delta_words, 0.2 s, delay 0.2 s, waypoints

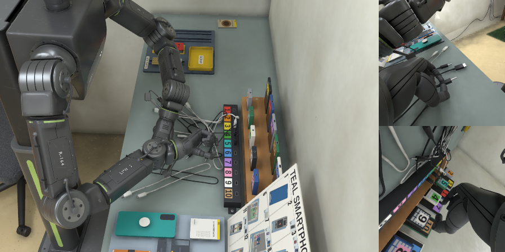R 92 1004 903, 97 14 -22, 22 0 98, 13, tips 14 21 91, 14 58 91, 5 37 63, -9 34 55, -18 32 50. L -118 1079 970, -37 93 1, 3 0 100, 0, tips 15 -29 90, 15 -46 92, 5 -37 55, -8 -36 48, -18 -34 45. Base. Camera 1109, 0 71 71, 100 0 0

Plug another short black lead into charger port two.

R right 0 ccw 1 tipleft 1 open 1t500499500i500501500m500500500r500500500l500500500 L left 2 down 26 near 28 ccw 7 close 1t500493497i501507496m500500499r500501499l500500500 B500501500
